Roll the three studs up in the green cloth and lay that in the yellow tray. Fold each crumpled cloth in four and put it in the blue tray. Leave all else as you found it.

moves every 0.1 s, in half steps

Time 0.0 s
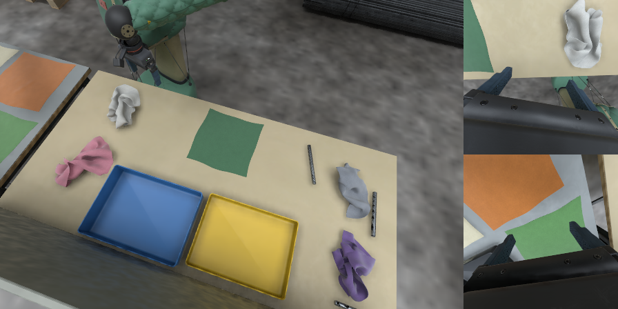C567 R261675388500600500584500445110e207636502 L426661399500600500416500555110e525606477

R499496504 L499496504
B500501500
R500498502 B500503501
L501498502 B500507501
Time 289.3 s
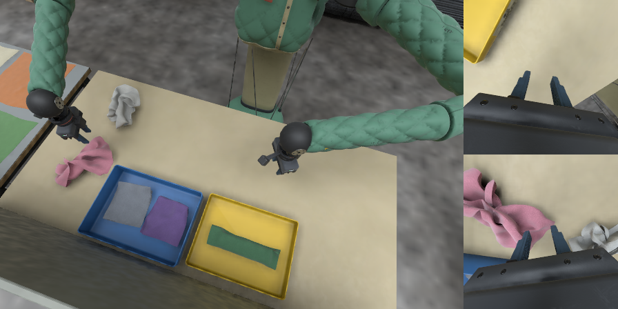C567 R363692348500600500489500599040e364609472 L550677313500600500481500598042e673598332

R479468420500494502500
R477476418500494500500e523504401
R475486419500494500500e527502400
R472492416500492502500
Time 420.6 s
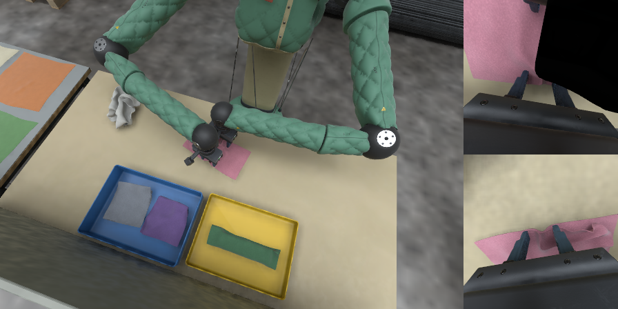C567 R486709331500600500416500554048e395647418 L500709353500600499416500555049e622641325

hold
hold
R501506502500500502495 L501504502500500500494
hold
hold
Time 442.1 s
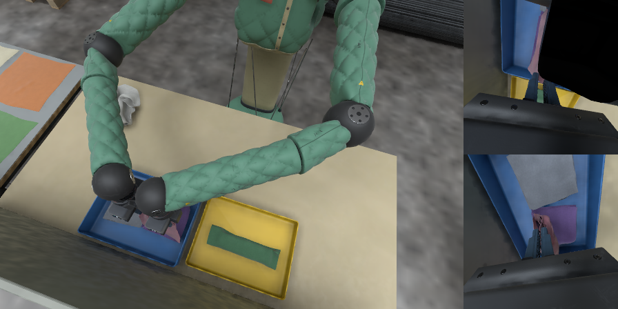C567 R434675274495599485532516593004e400631404 L460675266495599485532516593012e581608322

R511444515513500497500 L508444517514500495500
R512458528516500494500 L513458528518500494500
R513476536518500494500 L515478537518500494500
R518492550518500494500 L519492548518500494500
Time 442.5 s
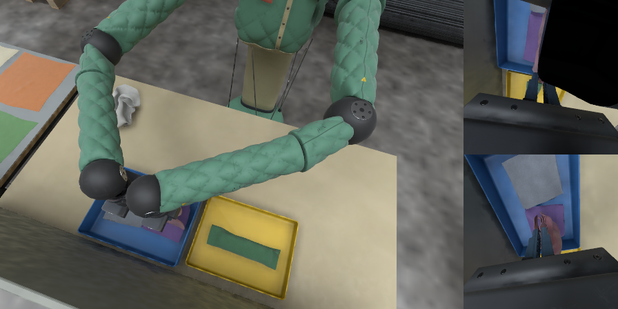C567 R436666279499600497532504595004e400627402 L462665271499600497533503594012e581606322

R522496559518500494500e500502500 L522498559518500494500
R521500557518500494500e501508502 L520498559518500494500
R519496546514500495500e504508499 L517496548514500495500
R513498528e508508494 L512498526
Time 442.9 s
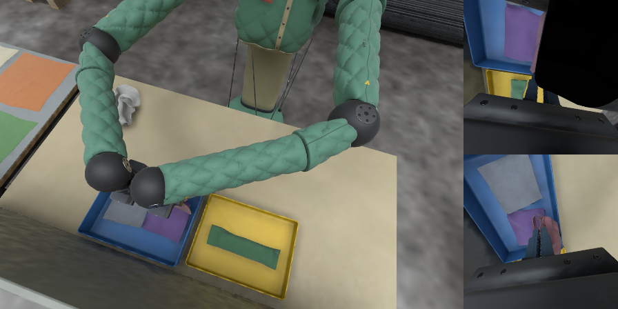C567 R441666291503600508532491594004e398628405 L466665282503600509533491594012e584608321

L508498510
R503498503502500500500
hold
hold
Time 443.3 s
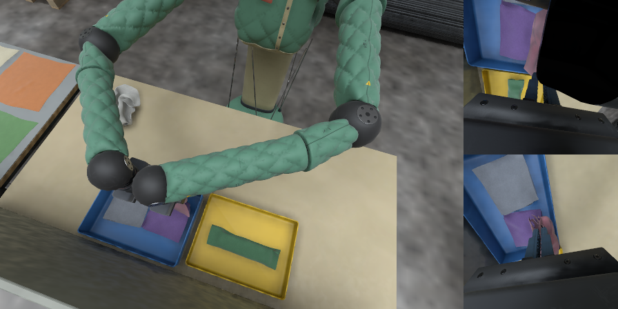C567 R441666292503599510532490594004e398628405 L466666283504599510533490594012e585608321

hold
hold
R504494501
R504494501
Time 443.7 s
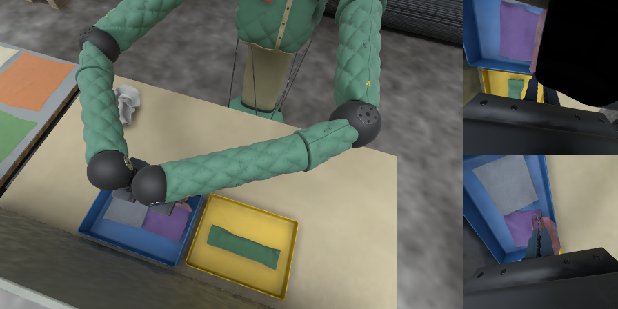C567 R441666292503599510532490594004e398628405 L466666283504599509533490594012e585608321

hold
hold
hold
hold
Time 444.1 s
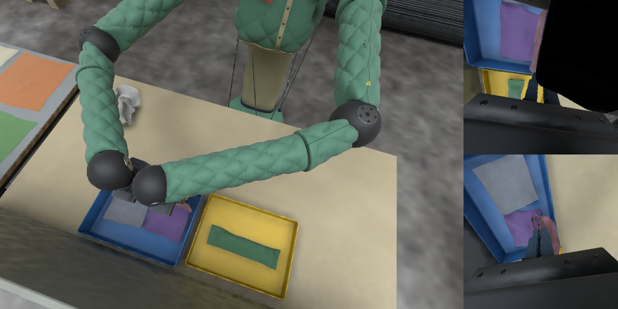C567 R441666292503599510532490594004e398628405 L466666283504599509533490594012e585608321

hold
hold
hold
hold
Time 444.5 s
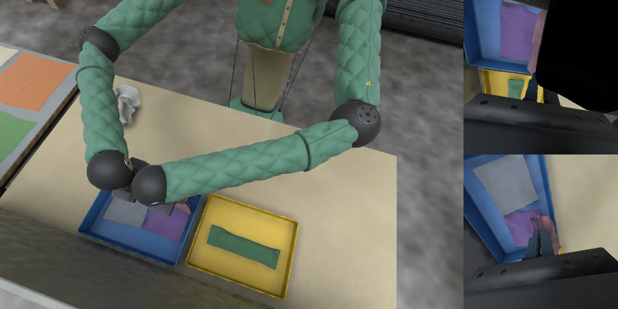C567 R441666292503599510532490594004e398628405 L466666283504599509533490594012e585608321

hold
hold
hold
hold
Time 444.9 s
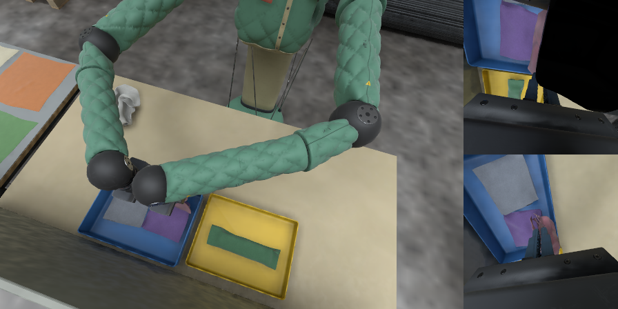C567 R441666292503599510532490594004e398628405 L466666283504599509533490594012e585608321

hold
hold
hold
hold
